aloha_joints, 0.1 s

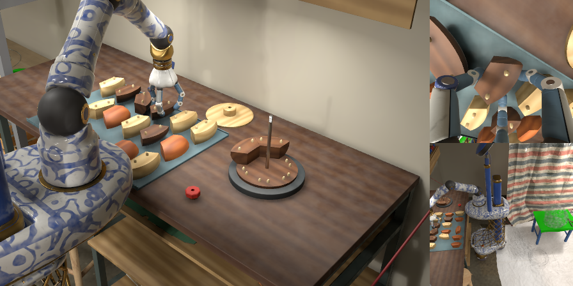R joints -34 51 -16 84 17 46 102, 567 213 49, 0 0 -100, 0 -100 0, 59, tips 0 -42 147, 30 21 146, -28 19 145. Torso joints 579. Base. Camera -479 -956 918, 62 56 -54, 67 -74 1
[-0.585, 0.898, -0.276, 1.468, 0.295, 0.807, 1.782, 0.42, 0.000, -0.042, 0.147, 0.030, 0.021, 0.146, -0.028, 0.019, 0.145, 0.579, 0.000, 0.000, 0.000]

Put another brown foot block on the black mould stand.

[-0.592, 0.857, -0.286, 1.473, 0.285, 0.842, 1.787, 0.31, 0.000, -0.025, 0.143, 0.020, 0.005, 0.141, -0.020, 0.006, 0.141, 0.579, 0.000, 0.000, 0.000]
